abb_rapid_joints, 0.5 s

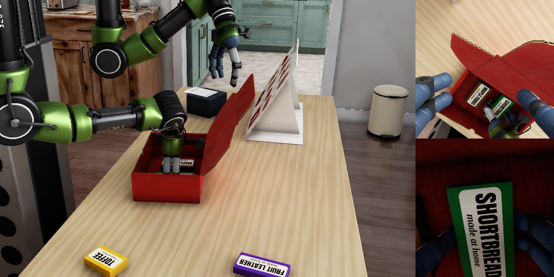R joints -45 -12 97 35 -64 117, 280 65 20, 0 1 -100, 15 -99 -1, 51, tips 0 -34 145, 12 34 146, -12 34 146. L joints 16 -10 138 37 -105 132, 384 240 263, 0 1 -100, 64 -77 -1, 70, tips 0 44 145, 12 -43 147, -12 -43 147. Torso joints 719. Base. Camera 586 -920 600, -19 89 -41, 98 21 0
T_ROB_R: MoveAbsJ [-45.4,-11.5,97.3,35.5,-63.8,116.9], vmax, fine, tool0;
T_ROB_R: g_MoveTo 51.1;
T_ROB_R: Set_thumb [0.0,-34.0,145.0];
T_ROB_R: Set_index [11.5,34.0,146.5];
T_ROB_R: Set_middle [-11.5,34.3,146.4];
T_ROB_L: MoveAbsJ [15.6,-9.6,137.7,37.1,-105.5,131.7], vmax, fine, tool0;
T_ROB_L: g_MoveTo 70.3;
T_ROB_L: Set_thumb [0.0,44.1,145.2];
T_ROB_L: Set_index [11.5,-43.3,146.5];
T_ROB_L: Set_middle [-11.5,-43.4,146.5];
Set_torso [719.3];
Set_base [0.0,0.0,0.0];

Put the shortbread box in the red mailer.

T_ROB_R: MoveAbsJ [-45.4,-11.5,97.2,35.5,-63.7,116.9], vmax, fine, tool0;
T_ROB_R: g_MoveTo 58.3;
T_ROB_R: Set_thumb [0.0,-38.3,145.3];
T_ROB_R: Set_index [11.5,37.9,146.6];
T_ROB_R: Set_middle [-11.5,38.3,146.6];
T_ROB_L: g_MoveTo 71.3;
T_ROB_L: Set_thumb [0.0,44.9,145.2];
T_ROB_L: Set_index [11.5,-43.7,146.6];
T_ROB_L: Set_middle [-11.5,-43.7,146.5];
